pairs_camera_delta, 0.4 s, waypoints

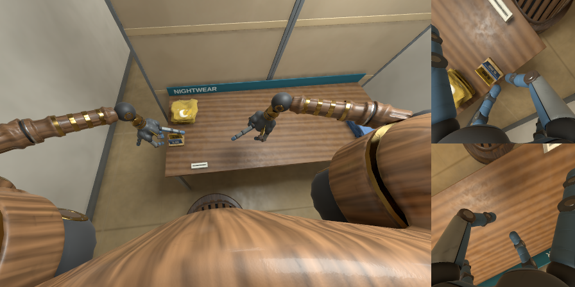R 227 -65 863, -18 39 90, -40 -87 29, 50, tips 0 -35 179, 146 0 158, 0 35 179, -146 0 158. L -327 -22 872, 23 41 89, 15 88 -44, 21, tips 0 20 179, 146 0 157, 0 -20 179, -147 0 157. Base. Camera 971, 0 -45 -89

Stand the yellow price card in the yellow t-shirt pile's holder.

R: position x=+0 y=+0 z=+0 thumb thumb_x=+0 thumb_y=+0 thumb_z=+0 index index_x=+0 index_y=+0 index_z=+0 middle middle_x=+0 middle_y=+0 middle_z=+0 ring ring_x=+0 ring_y=+0 ring_z=+0 | L: position x=+19 y=-34 z=+45 rotation rx=-0.7 ry=-3.7 rz=+4.0 grip=-8 thumb thumb_x=+0 thumb_y=-4 thumb_z=-1 index index_x=-2 index_y=+0 index_z=+2 middle middle_x=+0 middle_y=+6 middle_z=-2 ring ring_x=+1 ring_y=+0 ring_z=+1 | base forward=+0 left=+0 turn_left=+0.0
